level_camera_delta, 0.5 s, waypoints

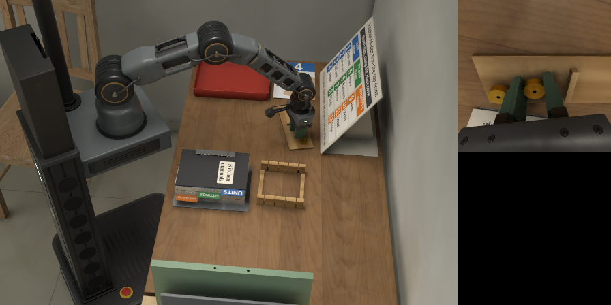R 231 1441 1470, -1 100 0, -32 -1 95, 25. Base. Camera 1464, 0 73 69, 100 0 0

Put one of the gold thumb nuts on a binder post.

R492461494500488500475 B500500500
